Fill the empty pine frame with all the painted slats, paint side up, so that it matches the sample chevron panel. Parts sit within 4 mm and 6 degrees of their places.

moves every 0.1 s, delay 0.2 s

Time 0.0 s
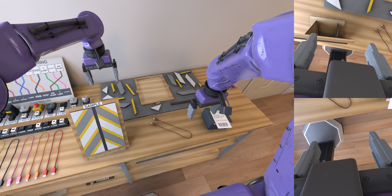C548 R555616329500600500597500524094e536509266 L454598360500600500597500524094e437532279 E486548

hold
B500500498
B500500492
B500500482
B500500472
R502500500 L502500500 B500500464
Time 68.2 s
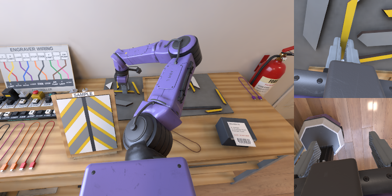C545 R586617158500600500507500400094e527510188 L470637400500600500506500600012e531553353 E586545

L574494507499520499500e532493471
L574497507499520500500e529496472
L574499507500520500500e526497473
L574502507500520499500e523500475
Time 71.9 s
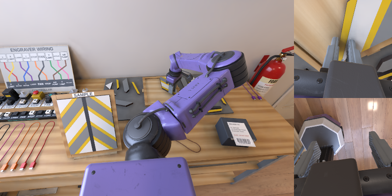C545 R586617158500600500507500400094e527510188 L539644407500600500565500576019e557555332 E586545

L467488508500508500540e490497511
L451493512500511500530e484500520
L438495516500514500500e478502527
L433494517500516500500e472500530
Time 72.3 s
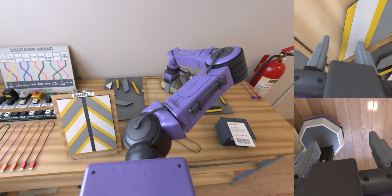C545 R586617158500600500507500400094e527510188 L535639408500600500568500573059e555553333 E586545

L431493517500516500500e469502531
L432494517500516500500e466504531
L431497517500516501500e464507530
L432500518500516501500e460510530
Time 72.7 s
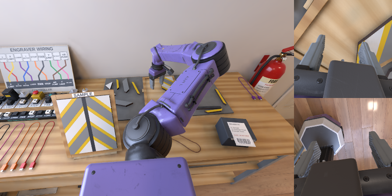C545 R586617158500600500507500400094e527510188 L513637414501600500580499559066e546553343 E586545

L431503517500516501500e457513529
L432504517501516500500e455515527
L435506516501515500500e454517524
L441507515501513500500e456519520
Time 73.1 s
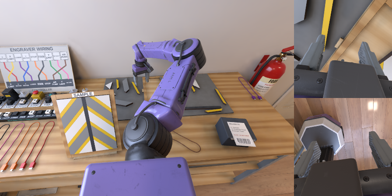C545 R586617158500600500507500400094e527510188 L489636420500600499591500543066e532556354 E586545

L455507511501510501500
L470506508501507501500
L485503504
hold
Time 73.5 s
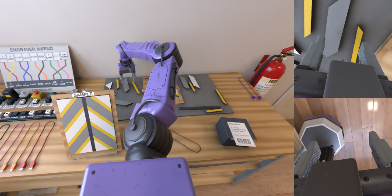C545 R586617158500600500507500400094e527510188 L468639425500600499596500527066e517562361 E586545

L499499501
L500499500500500500500
hold
L500500500
L500501500500500500480
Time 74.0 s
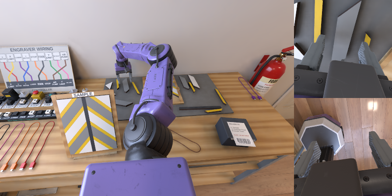C545 R586617158500600500507500400094e527510188 L464640427500600500597500524066e514564362 E586545

L500506500
L500511499
L500514499
L500513500
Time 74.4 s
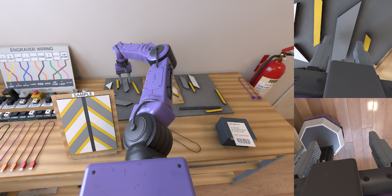C545 R586617158500600500507500400094e527510188 L464641427500600500597500524046e514564363 E586545

L500510500
L500507500
L500505500
hold
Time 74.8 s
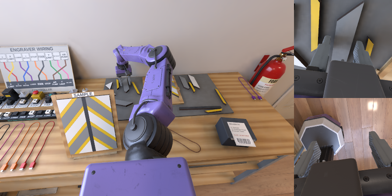C545 R586617158500600500507500400094e527510188 L464645427500600499597500524046e513565363 E586545

hold
hold
L500500499500500500485
hold
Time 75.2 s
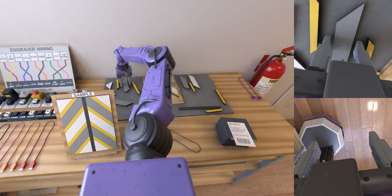C545 R586617158500600500507500400094e527510188 L464646427500600500597500524046e513566363 E586545

hold
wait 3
L500496500
L500492500
L500487500
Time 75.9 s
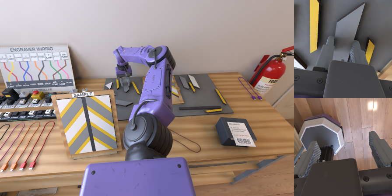C545 R586617158500600500507500400094e527510188 L464646426500600500597500524033e513566363 E586545

L501483499
L507482498500498500500
L516483495500496500500
L532488490500492500500
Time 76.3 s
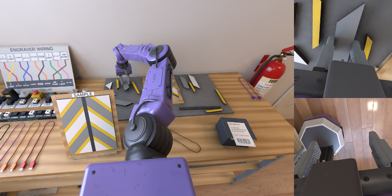C545 R586617158500600500507500400094e527510188 L464642426500600500597500524033e514564363 E586545

L547492484500488500500
L558493480500486500500e548483478
L563492478500485500500
L565493477499484500500
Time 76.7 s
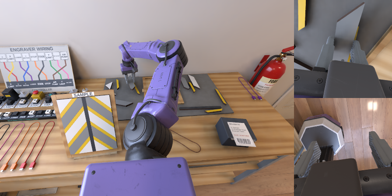C545 R586617158500600500507500400094e527510188 L476638423500600500594500534033e522559359 E586545

L565495477499484499500
L565497477499484499500e540490467
L565499477500484500500
L566502477499484500500
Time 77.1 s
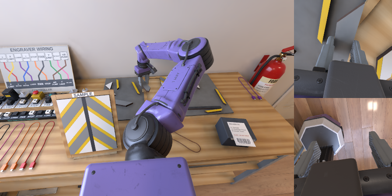C545 R586617158500600500507500400094e527510188 L498635415500600500586500551033e538553349 E586545

L565504478499484500500
L562506479499485499500e526498468
L555507481500486500500e523502471
L542507485500489500500e517503478
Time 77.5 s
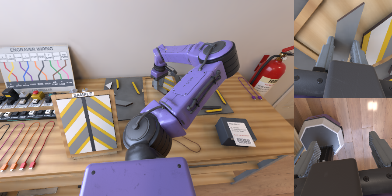C545 R586617158500600500507500400094e527510188 L521636407500600500575500567033e551551337 E586545

L529505490500492500500e510502486
L515503495
hold
hold
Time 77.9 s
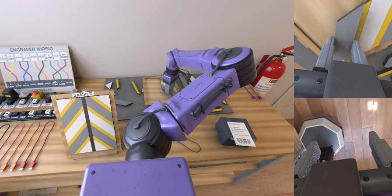C545 R586617158500600500507500400094e527510188 L535638402499600500565500576033e557551328 E586545

hold
L501503499
L501507499
L501509499
L500509499
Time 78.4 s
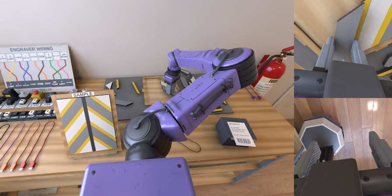C545 R586617158500600500507500400094e527510188 L536639402500600500565500576033e558551328 E586545

L500507500
L500506500
L500505500
L500505500
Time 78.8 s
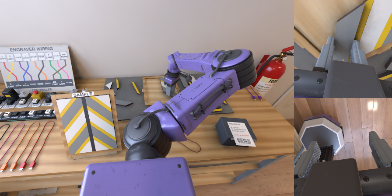C545 R586617158500600500507500400094e527510188 L536642401500600500565500576033e558553328 E586545

L502503500
L503502499
L503500499
hold
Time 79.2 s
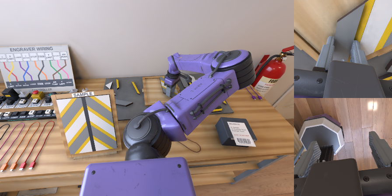C545 R586617158500600500507500400094e527510188 L536644402500600500565500576033e558553329 E586545

hold
L501500500500500499507
hold
L500499500
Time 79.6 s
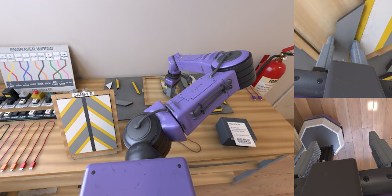C545 R586617158500600500507500400094e527510188 L537644401500600500565500576035e559553328 E586545

L499495500
L500490499
L505486496500497500500e503495492
L513484492500494500504
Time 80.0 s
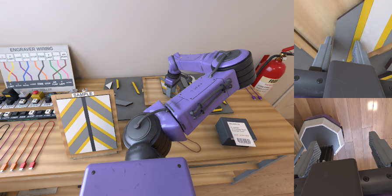C545 R586617158500600500507500400094e527510188 L537643401500600500565500576040e558553328 E586545

L527487483500487500500
L539491475500481500500
L549494468500476500500e515495461
L553493465500475500500e514497459
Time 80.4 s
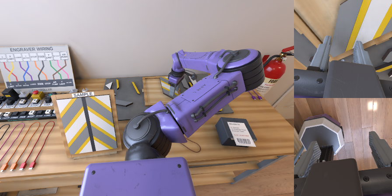C545 R586617158500600500507500400094e527510188 L543638398501600500557499582044e560551324 E586545

L555494464499474500500e512498459
L555496464499474500500e509499462
L555500465499473500500e508501465
L554504465500474500500e507504467
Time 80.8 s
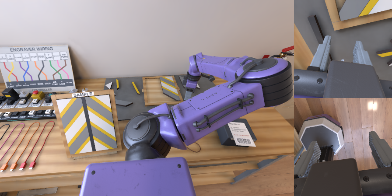C545 R586617158500600500507500400094e527510188 L561636386500600500530499595044e565549310 E586545

L552506467500475500500e506505471
L547508469500477500500e505507476
L536507476500482499500
L524507484500488499500
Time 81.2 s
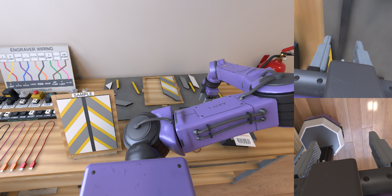C545 R586617158500600500507500400094e527510188 L579637374500600501499499600044e567550298 E586545

L512504492
L505502497499498500500
hold
hold
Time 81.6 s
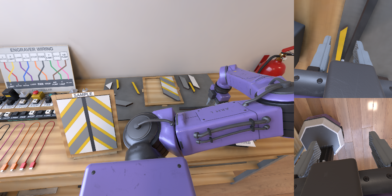C545 R586617158500600500507500400094e527510188 L588640368500600501486499599044e568552293 E586545

hold
L500505500500499500472
L500511500
L500515500
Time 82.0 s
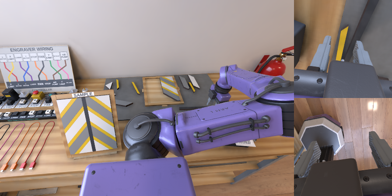C545 R586617158500600500507500400094e527510188 L588640368500600500485500599044e568552294 E586545

L500514500
L500511500
L500508500
L500505500
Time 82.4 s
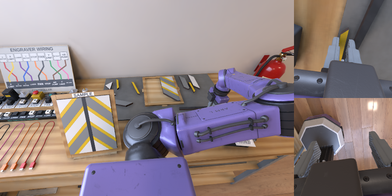C545 R586617158500600500507500400094e527510188 L588644368500600500484500599016e569554294 E586545

hold
hold
hold
L500500500500500500494
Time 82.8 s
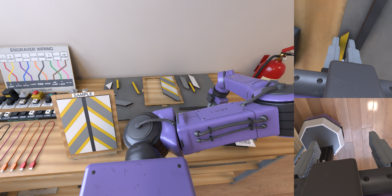C545 R586617158500600500507500400094e527510188 L588646368500600500484500599016e569555295 E586545

hold
L500500500500500500497
hold
hold
hold
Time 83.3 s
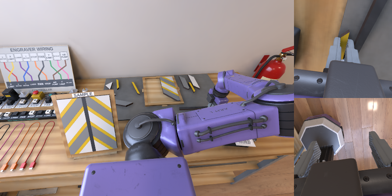C545 R586617158500600500507500400094e527510188 L588646368500600500484500599012e569555295 E586545

L500496500e500501497
L500492500
L500487500
L499483500500501500500
L493482503500503500500
L485483507500506500500
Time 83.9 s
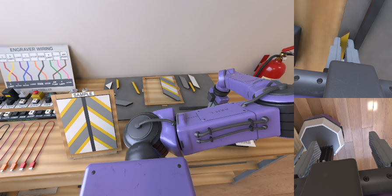C545 R586617158500600500507500400094e527510188 L588644368500600500484500599012e569554294 E586545

L469487516500513500500e496490508
L455491524500519500500e496492516
L444492530500524500500e495493523
L439493532500526500500e494493528
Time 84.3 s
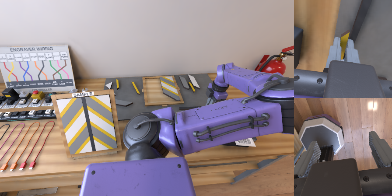C545 R586617158500600500507500400094e527510188 L583638371500600500491500600012e567550295 E586545

L437494532500526500500e492494532
L437496532500526500500e491496536
L437499533500526500500e489499539
L438502533500527501500e488502541
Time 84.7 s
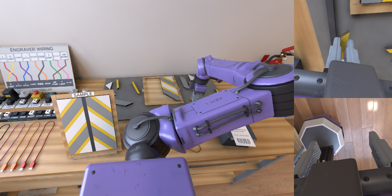C545 R586617158500600500507500400094e527510188 L563636381501600500521500598012e565548304 E586545

L441506531500525501500e486505541
L446507528500523501500e486506538
L458507521501518500500e488506530
L472506514501512500500
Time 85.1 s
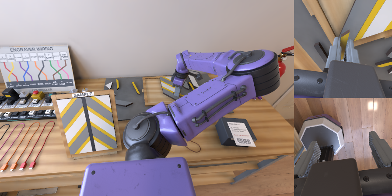C545 R586617158500600500507500400094e527510188 L542636393500600499551500586012e561548318 E586545

L486504507501506500500
hold
hold
L500499500
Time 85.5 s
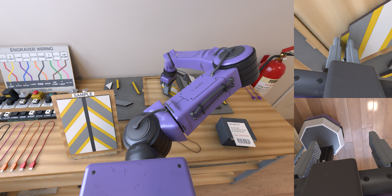C545 R586617158500600500507500400094e527510188 L530638399501600500565500576012e558550327 E586545

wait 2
L500500500
L500503500
L500507499500501500500
L500510499
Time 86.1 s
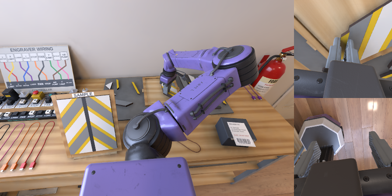C545 R586617158500600500507500400094e527510188 L530638399500600500565500576012e558550327 E586545

L500510499
L500509500
L500507500
L500506500
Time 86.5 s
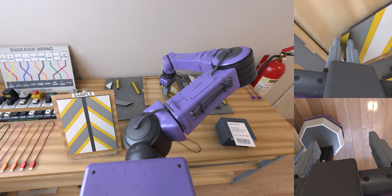C545 R586617158500600500507500400094e527510188 L530642399500600500566500576012e558551328 E586545

L499505500
L501503500
L503502500
L505501499
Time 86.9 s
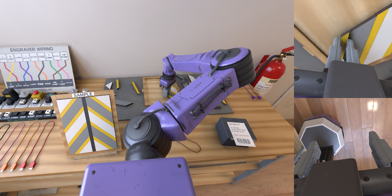C545 R586617158500600500507500400094e527510188 L530644399500600500566500576012e558552329 E586545

hold
hold
hold
L500500500
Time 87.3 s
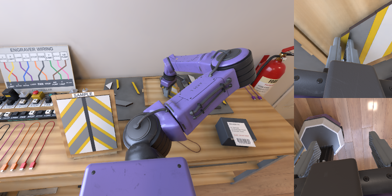C545 R586617158500600500507500400094e527510188 L531644399500600500566500576012e558552329 E586545

hold
L500500500500500500507
hold
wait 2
L500497500
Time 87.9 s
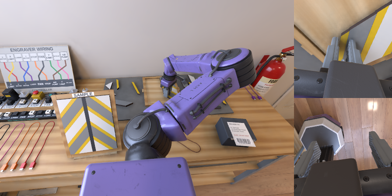C545 R586617158500600500507500400094e527510188 L531644399500600500566500576019e558552328 E586545

L500493500
L496488501500501500500e499497499
L488484503500503500500e497496502
L473486507500507500540e491497511
L454491512500512500540e483499523
